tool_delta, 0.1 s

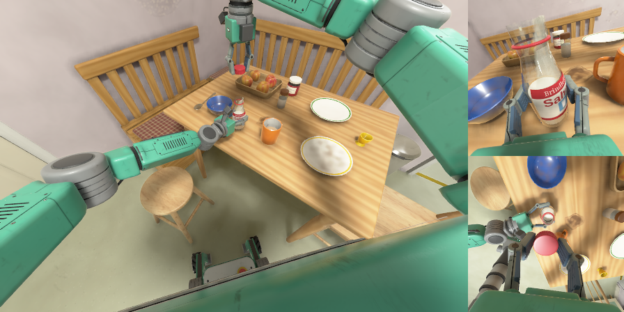R 18 245 546, 0 100 0, 91 0 41, 39. L 25 451 560, 58 17 80, 81 0 -59, 56. Base. Head -14 53. Camera 517, 0 80 60, 100 0 0

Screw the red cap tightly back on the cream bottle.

R500500500500500500491 L493501501500500500492 B500500500
